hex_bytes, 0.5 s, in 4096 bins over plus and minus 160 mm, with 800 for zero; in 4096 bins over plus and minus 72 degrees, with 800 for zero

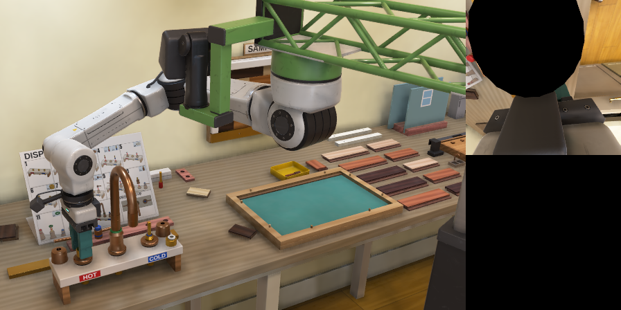R -324 768 1153, 0 100 0, 57 0 -82, 36. Base. Camera 1670, 1 41 91, 100 -3 0

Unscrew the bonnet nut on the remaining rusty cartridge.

7FA7FA80A800800E7C9EE800800800
